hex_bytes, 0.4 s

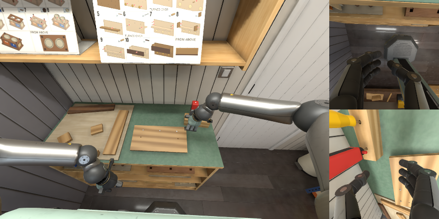R 164 625 472, -8 89 44, -14 43 -89, 69, tips 0 -44 145, 23 43 147, 0 43 146, -23 43 147. L -268 739 136, 0 100 0, 100 0 -8, 14, tips 0 16 145, 23 -15 146, 0 -15 147, -23 -15 146. Base. Head 2 47. Camera 1642, 0 73 68, 100 0 0

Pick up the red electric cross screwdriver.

82B75E7B288D838B9A710800800800800800800800800800800800800800800800800800800E22800800800800800800800800800800800800800800800800800
